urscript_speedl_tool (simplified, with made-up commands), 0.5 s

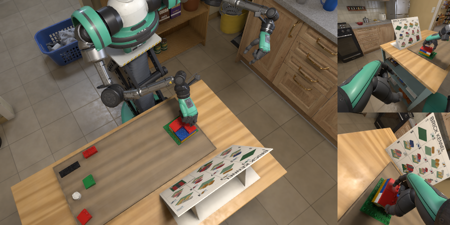R 45 1040 569, -25 96 -11, 61 7 -79, 38, tips 15 11 124, 17 84 126, 6 43 74, -10 41 66, -21 39 59. L 371 955 877, -57 82 -12, -21 0 98, 38, tips 15 -10 124, 15 -84 125, 6 -43 74, -10 -40 66, -21 -39 59. Base. Camera 2014, -3 86 50, 100 4 0

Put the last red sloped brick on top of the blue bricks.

right: speedl(in_tool([-0.005, -0.002, -0.019, 0.00, 0.00, 0.00]), a=5)
right: rq_move(155)
right: set_thumb([0.000, 0.000, 0.000])
right: set_index([-0.003, 0.000, 0.000])
right: set_middle([0.000, 0.000, 0.000])
right: set_ring([0.000, 0.000, 0.000])
right: set_little([0.000, 0.000, 0.000])
left: speedl(in_tool([0.000, 0.000, 0.000, 0.00, 0.00, 0.00]), a=5)
left: rq_move(152)
left: set_thumb([0.000, 0.000, 0.000])
left: set_index([0.000, 0.000, 0.000])
left: set_middle([0.000, 0.000, 0.000])
left: set_ring([0.000, 0.000, 0.000])
left: set_little([0.000, 0.000, 0.000])
set_base([0.000, 0.000, -0.002])
